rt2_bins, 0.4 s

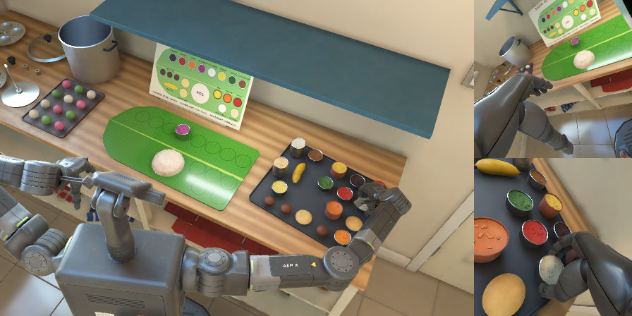R 453 -699 32, 1 0 -100, 98 17 1, 49, tips 15 14 124, 24 77 125, 7 78 125, -10 40 63, -21 39 57. L 224 156 324, 0 0 -100, -100 0 0, 96, tips 15 12 123, 21 -106 124, 4 -106 125, -13 -107 122, -28 -104 102. Base. Camera -357 -304 1307, 60 5 -80, 11 -99 3

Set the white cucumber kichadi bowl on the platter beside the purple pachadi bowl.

0 128 129 146 128 128 128 167 128 129 128 128 126 128 128 126 127 128 128 125 128 128 127 128 128 128 128 128 128 0 128 128 128 128 128 128 128 128 128 128 128 128 128 128 128 128 128 128
